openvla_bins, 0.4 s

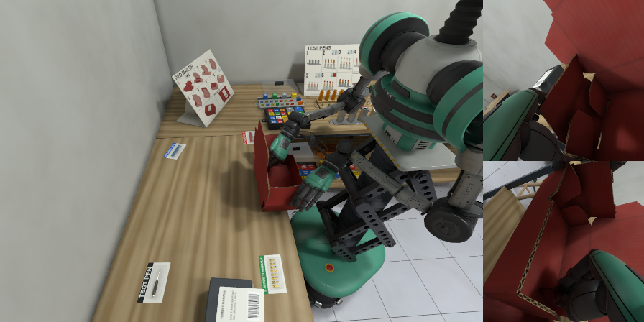R 114 14 949, -55 54 64, -18 66 -72, 0, tips 16 41 123, 21 52 126, 2 51 125, -12 50 121, -27 49 109. L 214 135 785, -27 85 46, 69 -16 70, 85, tips 18 -2 125, 21 -106 124, 4 -98 125, -13 -101 122, -27 -96 107. Base. Camera 713, -1 -72 -69

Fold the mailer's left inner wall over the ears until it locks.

128 128 128 128 128 128 0 128 128 128 128 128 128 128 128 128 128 128 128 128 128 128 128 128 128 128 128 128 67 131 94 116 129 124 126 128 128 128 128 129 128 128 128 128 128 128 128
